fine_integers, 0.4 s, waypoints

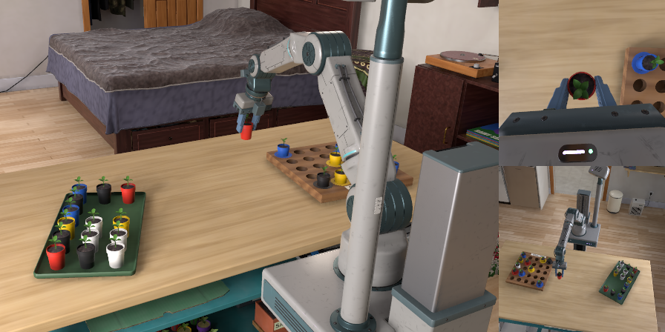R 735 -32 166, 34 4 -94, 9 -100 -1, 41. Base. Camera -780 771 779, 81 -44 -40, -46 -89 3
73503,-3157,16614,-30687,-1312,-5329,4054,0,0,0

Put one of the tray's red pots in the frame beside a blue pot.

75916,-18084,16943,-30864,67,-5388,3055,0,0,2
